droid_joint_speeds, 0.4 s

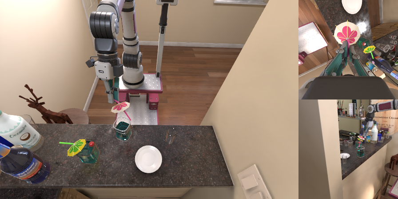R joints 11 2 7 100 0 62 -74, 683 -36 233, 28 -1 -96, 90 -36 26, 4. Torso joints 487. Camera 1053 86 634, -67 3 -74, 1 100 4

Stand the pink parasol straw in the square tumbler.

[0.10, -0.02, -0.10, 0.09, 0.07, -0.07, -0.14, 1.00, 0.000]
